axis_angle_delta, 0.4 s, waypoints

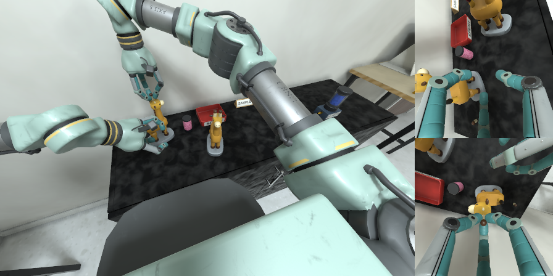R 568 23 213, -3 -1 -100, 21 98 -1, 6, tips 0 -12 146, 9 6 146, -10 5 146. L 440 32 130, 36 -56 -75, -92 -33 -20, 50, tips 0 33 146, 29 -17 146, -28 -17 147. Base. Camera 99 -23 503, 60 -21 -78, -33 -95 0

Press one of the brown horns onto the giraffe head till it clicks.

right position: 0.0 0.0 -1.3; rotation: -0.34 0.22 0.91 0.1; gripper: 0.0; thumb: 0.0 0.4 -0.2; index: -0.5 -0.3 -0.3; middle: 0.4 -0.3 -0.2
left position: 0.0 0.0 0.0; rotation: 1.00 0.08 0.02 0.1; gripper: 5.0; thumb: 0.0 0.0 0.0; index: 0.0 0.0 0.0; middle: 0.0 0.0 0.0
base: 0.0 0.0 0.0
